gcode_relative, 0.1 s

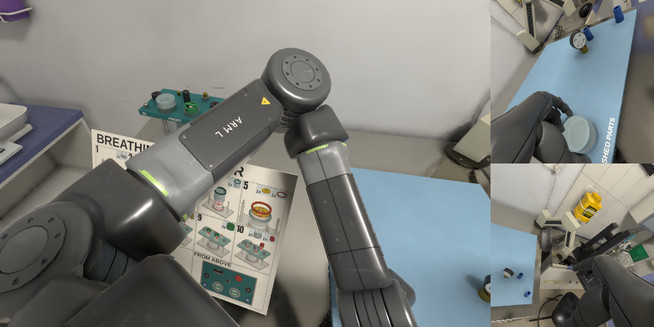R 366 -388 482, 0 0 -100, 100 0 0, 96, tips 15 -12 123, 21 106 124, 4 106 125, -13 107 122, -28 104 102. L 296 -57 46, 0 1 -100, -97 24 0, 49, tips 16 -3 125, 15 -89 126, 6 -43 74, -10 -40 66, -22 -39 60. Base. Head 41 45. Camera 54 50 550, 53 47 -71, 66 -75 0

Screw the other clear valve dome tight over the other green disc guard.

T2 G91 G1 X0.0 Y0.0 Z0.0 A0.0 B0.0 C0.0 S44.5
T2 M100 (index) 0.0 2.3 0.0
